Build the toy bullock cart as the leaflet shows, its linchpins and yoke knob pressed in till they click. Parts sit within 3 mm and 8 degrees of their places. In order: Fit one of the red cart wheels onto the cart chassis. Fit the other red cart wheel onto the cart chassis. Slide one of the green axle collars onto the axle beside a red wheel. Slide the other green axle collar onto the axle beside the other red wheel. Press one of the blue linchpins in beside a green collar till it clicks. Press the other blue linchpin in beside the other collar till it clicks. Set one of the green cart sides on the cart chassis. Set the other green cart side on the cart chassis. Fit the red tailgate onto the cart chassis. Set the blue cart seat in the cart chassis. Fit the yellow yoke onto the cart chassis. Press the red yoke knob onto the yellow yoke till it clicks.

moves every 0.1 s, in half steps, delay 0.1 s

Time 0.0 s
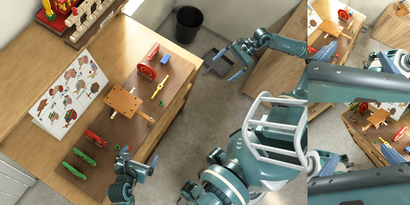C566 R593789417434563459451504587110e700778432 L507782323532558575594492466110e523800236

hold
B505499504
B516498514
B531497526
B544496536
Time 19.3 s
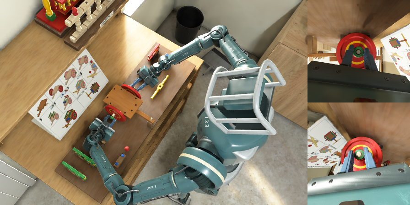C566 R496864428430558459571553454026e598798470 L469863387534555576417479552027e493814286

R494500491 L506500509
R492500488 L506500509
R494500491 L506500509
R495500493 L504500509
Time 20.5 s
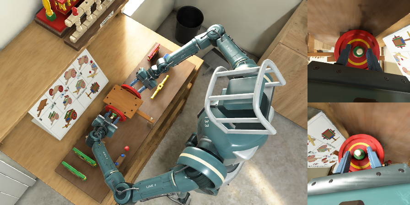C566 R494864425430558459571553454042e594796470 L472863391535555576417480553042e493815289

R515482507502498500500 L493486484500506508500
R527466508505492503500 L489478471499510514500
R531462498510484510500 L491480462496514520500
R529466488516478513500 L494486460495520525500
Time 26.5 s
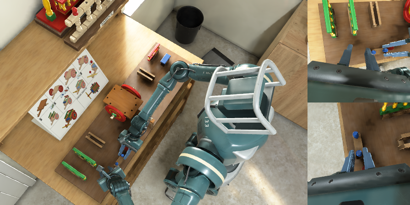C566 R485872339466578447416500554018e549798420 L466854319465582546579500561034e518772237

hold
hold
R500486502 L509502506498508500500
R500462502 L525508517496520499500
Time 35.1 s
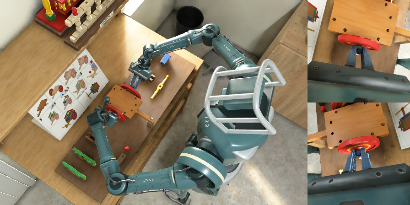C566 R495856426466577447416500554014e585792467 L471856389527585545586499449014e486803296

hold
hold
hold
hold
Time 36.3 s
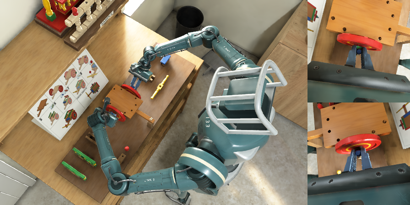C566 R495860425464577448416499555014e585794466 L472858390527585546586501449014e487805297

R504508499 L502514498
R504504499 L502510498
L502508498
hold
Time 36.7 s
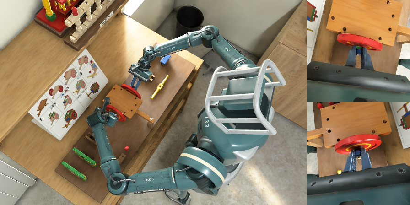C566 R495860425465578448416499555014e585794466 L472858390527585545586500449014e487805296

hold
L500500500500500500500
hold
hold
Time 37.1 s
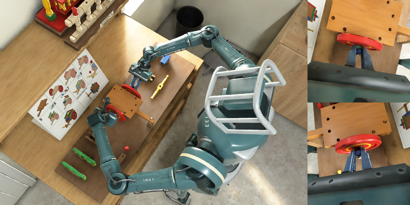C566 R495860425465578448416499555014e585793466 L471858390527585545586500449014e487805296

hold
R502504500500500500524 L500502500500500500524
hold
L500500500
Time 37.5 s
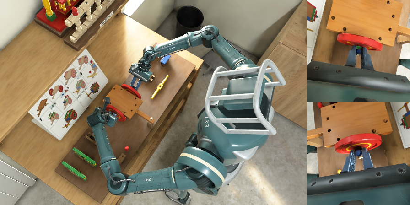C566 R496860425465578448416500555023e585794466 L471858390527585545586500449014e487805296

hold
hold
hold
hold
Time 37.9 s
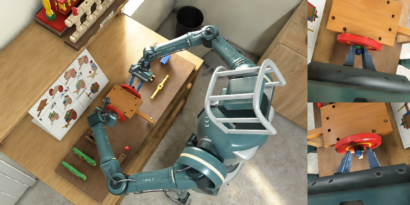C566 R496860425465578448416499555038e585794466 L471858390527585545586500449023e487805296

hold
hold
hold
R503496505 L498498498500498500500
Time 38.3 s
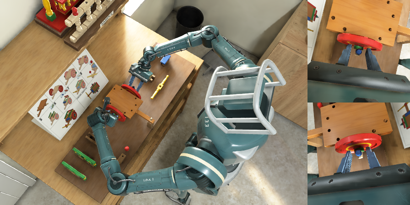C566 R496860425465578448416499555038e585794466 L471858390527585545586500449038e487805296

R511480516500500498500 L496486489498492500500
R519466537 L490474478498484500500
R530470563502500498500 L486474469500476500500
R540480584505500497500 L483482462502468500500
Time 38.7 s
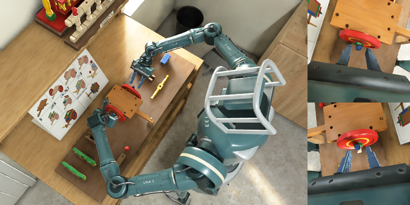C566 R499855431466579448416500555038e588791468 L470854386523586546590500457038e487803293

R542490594505500497500 L482488460502464500500
R544496597505498497500 L482492458502464500500
R544502597503498496500 L482494458502466500500
R543502599503500496500 L480494457502466500500
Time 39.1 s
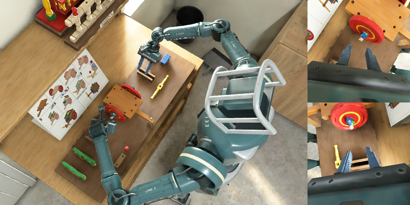C566 R508853452468581451416500554038e597789472 L466852377509585552598501482038e489800281

R543504599505500495500 L480496455502466500500
R544502597505500497500 L482496456502466500500
R542502596505500497500e508492502 L482498456502466500500
R544502597505500497500 L480498455502464500500
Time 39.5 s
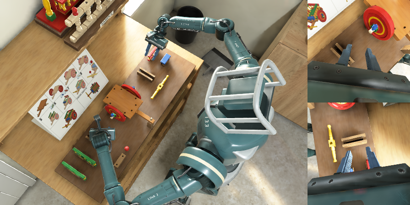C566 R518854474470583453416500554038e602789474 L462851367494584553600501509038e492798270

R540502594505500497500 L480498455502464500500
R539504588505500497500 L483498454502466500500
R531502569505500497500 L481498453502466500500
R519500547 L481500453502466500500
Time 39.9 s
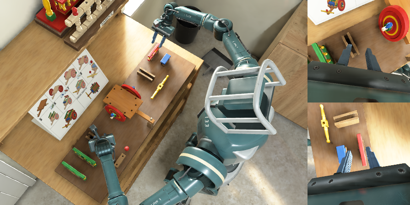C566 R527854494472585456416500554038e600789473 L458850357480583551594501535038e496794261

R510500522502500498500 L483500454502464500500
L483500452502464500500
L483498452502466500500
L481498453500466500500
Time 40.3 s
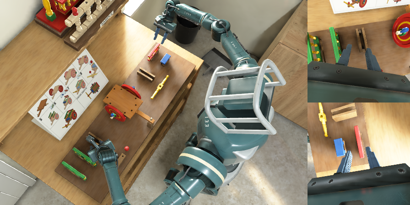C566 R528854498472586457416500554038e597789472 L454850346466583545581501559038e500791254

L481500453500464500500
L483500452502464500500
L485500454502468500500
L487498463502474500500
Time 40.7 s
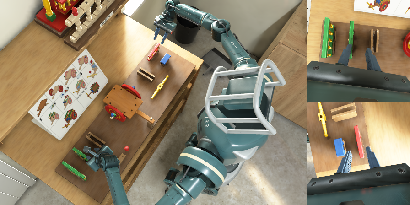C566 R528854498472586457416500554038e597789472 L450850336455582535562500578038e504789250

L494500480500484500500
L497500493
hold
hold
L488518508
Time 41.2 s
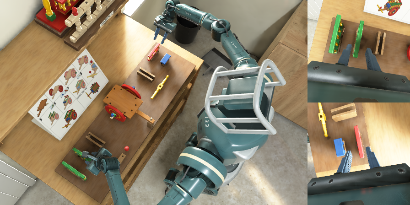C566 R528854498472586457416500554038e597789472 L449850332452582531554500584038e505787248

L474538515
L467550522
L465552523e479530533
L470546518
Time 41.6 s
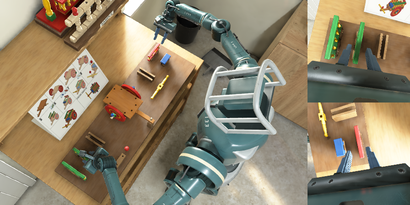C566 R528854498472586457416500554038e597789472 L444857335452582531554500584038e502793253

L477532514
L488518508
hold
L500500500
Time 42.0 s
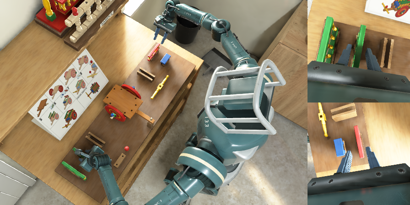C566 R528854498472586457416500554038e597789472 L438864338452582531554500584038e499797258

hold
L500500500500500500462
hold
hold
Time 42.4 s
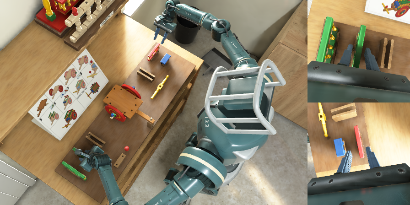C566 R528854498472586457416500554038e597789472 L438864338452582531554500584028e499797258

hold
hold
hold
L500496500
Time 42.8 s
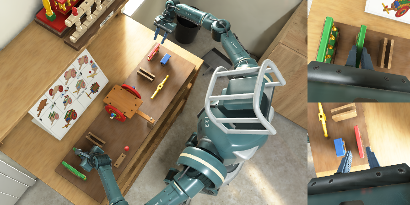C566 R528854498472586457416500554038e597789472 L438864338452582531554500584013e499797258

L502474502
L504448509
L517432528
L529426547
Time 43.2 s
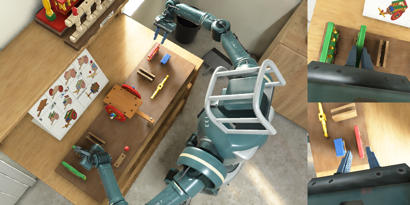C566 R528854498472586457416500554038e597789472 L439857340452582531554500584013e499795257

L536432562
L541440571
L542444574e472508549
L544448576e468502557
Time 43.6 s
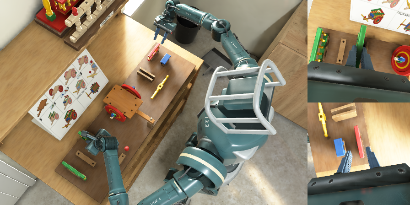C566 R528854498472586457416500554038e597789472 L448842354452582531554500584013e495796263

L546452577e470508565
L547456579502500500500e473510572
L549462581
L551470582
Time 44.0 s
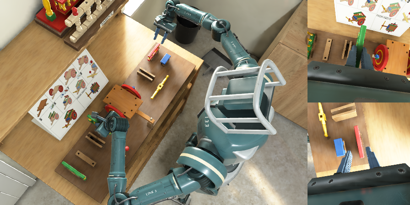C566 R528854498472586457416500554038e597789472 L458832371452582531554500584013e489797277

L552480584
L554488586
L554498586
L554508584
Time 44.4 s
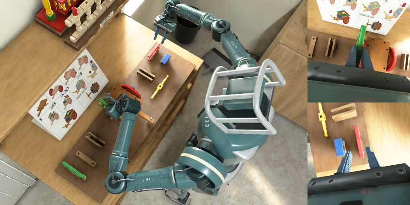C566 R528854498472586457416500554038e597789472 L470828390452582531554500584013e485800297

L555518582
L553526580e515510587
L550532577
L547534571
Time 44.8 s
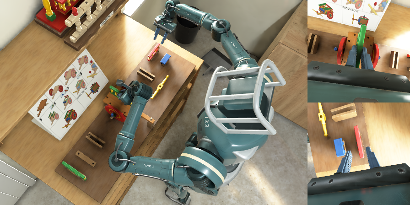C566 R528854498472586457416500554038e597789472 L482833408452582531554500584013e487802318

L538532555
L525524536
L513514517
hold
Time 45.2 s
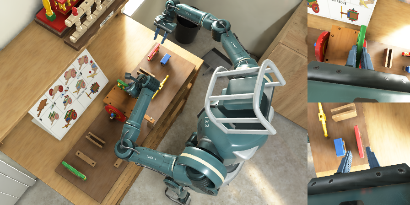C566 R528854498472586457416500554038e597789472 L489839419452582531554500584013e492805330

hold
hold
L498504498
L497512495
L499518496
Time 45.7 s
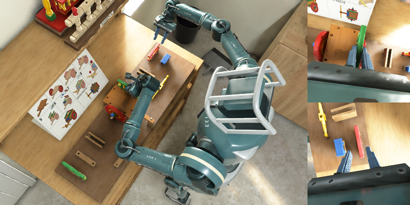C566 R528854498472586457416500554038e597789472 L489839419452582531554500584013e492806331

L500520498500500498500
L500520498
L500520498498500500500
L500514500
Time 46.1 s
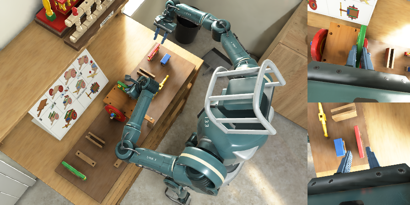C566 R528854498472586457416500554038e597789472 L489843418452582531554499584013e493808330

hold
hold
L500500500500500500500
hold
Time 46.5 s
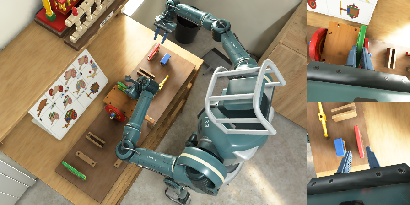C566 R528854498472586457416500554038e597789472 L489845418452582531554500584013e493808330

hold
hold
L500500500500500500525
hold
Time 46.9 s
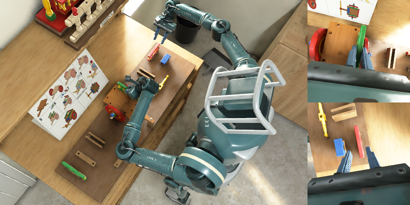C566 R528854498472586457416500554038e597789472 L489845418452582531554500584013e493808330

hold
hold
hold
L507484495
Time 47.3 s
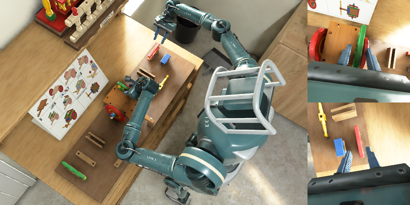C566 R528854498472586457416500554038e597789472 L489845418452582531554500584038e493808330

L516462489
L520448484
L518450481e484462499
L501464465e476460477
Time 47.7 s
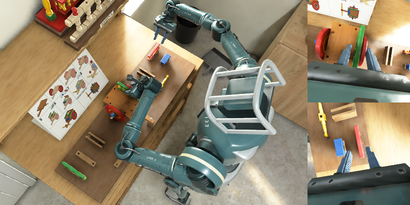C566 R528854498472586457416500554038e597789472 L492838416452582531554500584038e492806329

L481482443
L464498425
L456508416
L453514411
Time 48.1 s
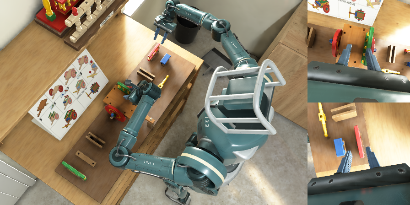C566 R528854498472586457416500554038e597789472 L488833404452582531554500584038e487801319

L451516410
L448518412
L448520412
L448520412
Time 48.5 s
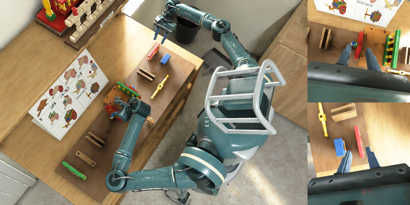C566 R528854498472586457416500554038e597789472 L478836385452582531554500584038e485800295

L450518412
L450518412
L448518412
L450520412
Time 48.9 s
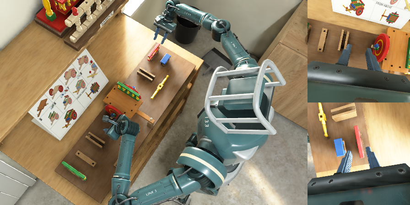C566 R528854498472586457416500554038e597789472 L466840365452582531554500584038e490797273

L450520412
L448518412
L448518412
L450518412
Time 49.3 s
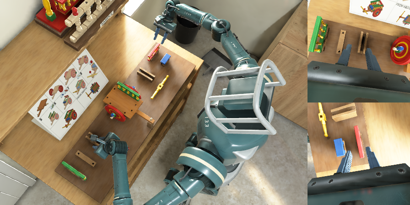C566 R528854498472586457416500554038e597789472 L455844345452582531554500584038e499790256

L450518412
L450520412
L452518417
L461514431
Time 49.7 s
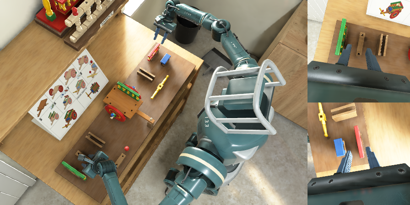C566 R528854498472586457416500554038e597789472 L444848326452582532554499584038e507784246

L471510449
L485506473
L494502489
hold
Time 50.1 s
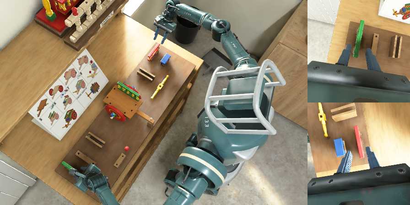C566 R528854498472586457416500554038e597789472 L438851315452582532554499584038e510781243

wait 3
L500500502
L500502502
L500502502
hold
